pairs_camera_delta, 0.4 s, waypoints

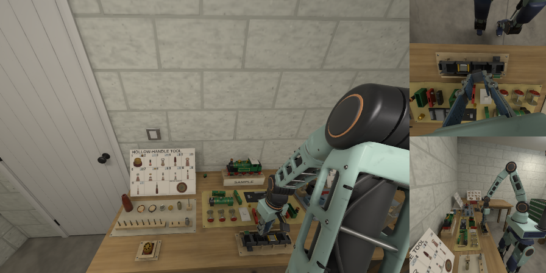R 266 413 613, 0 87 49, -95 16 -28, 26. Base. Camera 759, 0 -88 -48

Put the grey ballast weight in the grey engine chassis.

position x=+0 y=+0 z=+0 grip=-11 | base forward=+0 left=+28 turn_left=+0.0
